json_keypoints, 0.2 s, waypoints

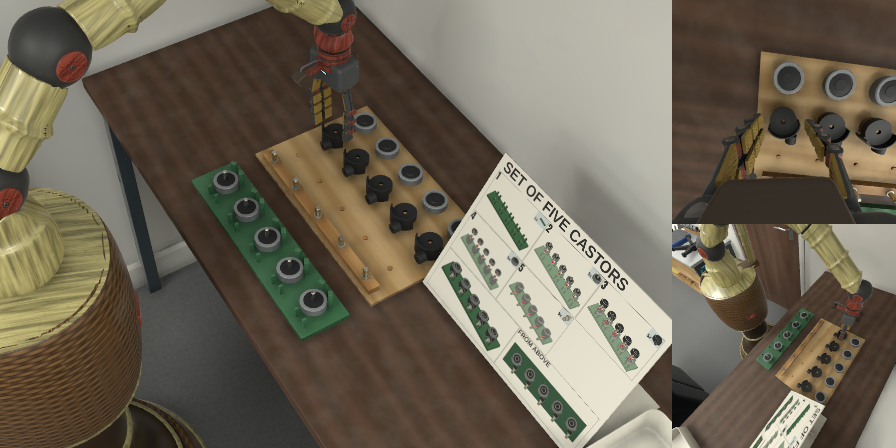R 642 349 58, 0 0 -100, 46 -89 0, 67. Base. Camera 314 -1071 1491, 14 62 -77, 97 -23 -1
{"arm": {"points": [641.9, 349.5, 177.9, 621.8, 387.6, 57.7, 661.7, 310.5, 58.0]}, "base": [0.0, 0.0, 0.000]}

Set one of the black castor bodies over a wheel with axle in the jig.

{"arm": {"points": [642.8, 348.8, 162.6, 622.9, 387.7, 42.7, 662.7, 310.6, 42.4]}, "base": [0.2, 0.0, 0.000]}
